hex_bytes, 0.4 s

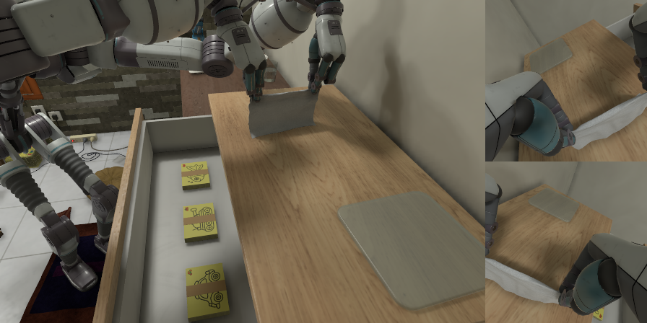R 33 320 682, 14 98 14, 28 10 -95, 0, tips 19 49 153, 25 65 155, 9 56 79. L 195 319 730, -12 99 6, -27 -9 96, 0, tips 22 -47 153, 25 -64 155, 9 -55 79. Camera 1377, 1 62 79, 100 -1 0

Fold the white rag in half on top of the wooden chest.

7177717C881C8098C8FFF8008008008008008008008008008D480F7FC7A27F389FFFF800800800800800800800800800
